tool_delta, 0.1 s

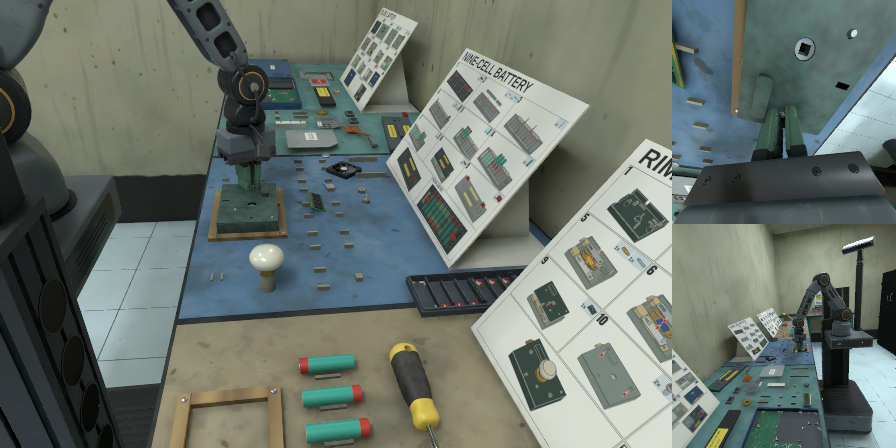R -154 383 795, 0 100 -2, -80 -1 -59, 8. Base. Camera 1225, 2 51 86, 100 -4 0

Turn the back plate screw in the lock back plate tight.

R500496500500499541492 B500500500
